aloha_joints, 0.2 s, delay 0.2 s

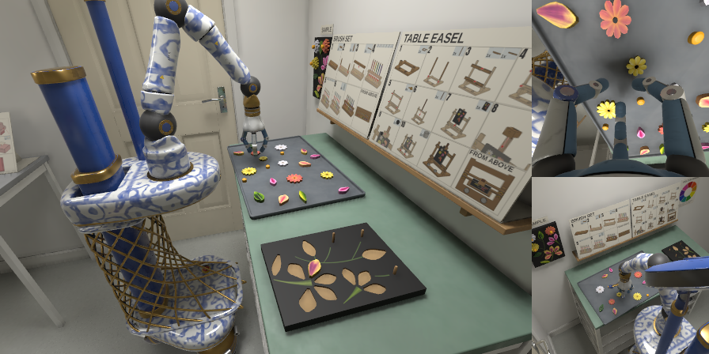R joints -36 16 -22 130 10 36 47, 384 96 62, 0 0 -100, 76 -64 0, 39, tips 0 -28 147, 24 14 147, -24 14 147. Torso joints 528. Base. Camera 262 -858 470, 14 86 -49, 98 -19 -6
[-0.632, 0.272, -0.381, 2.265, 0.173, 0.632, 0.825, 0.28, 0.000, -0.028, 0.147, 0.024, 0.014, 0.147, -0.024, 0.014, 0.147, 0.528, 0.000, 0.000, 0.000]

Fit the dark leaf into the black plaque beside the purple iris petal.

[-0.838, 0.352, -0.312, 2.130, 0.178, 0.682, 1.134, 0.28, 0.000, -0.028, 0.147, 0.024, 0.014, 0.147, -0.024, 0.014, 0.147, 0.528, 0.000, 0.000, 0.000]
